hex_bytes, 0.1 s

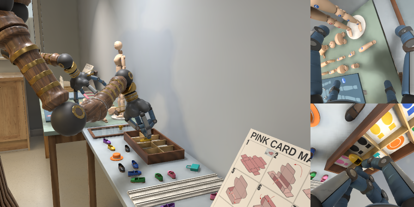R -34 416 1259, 37 93 -2, 86 -34 37, 0, tips 0 35 114, 12 0 175, 0 -8 139, -12 0 175. L -385 320 1733, 38 78 49, 70 10 -70, 195, tips 0 110 179, 110 0 179, 0 -110 179, -110 0 179. Base. Camera 500, 0 21 98, 100 0 0

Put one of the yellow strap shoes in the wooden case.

90A81A7DB7FE7E67E4FFF800800800800800800800800800800800800800800800800800800000800800800800800800800800800800800800800800800
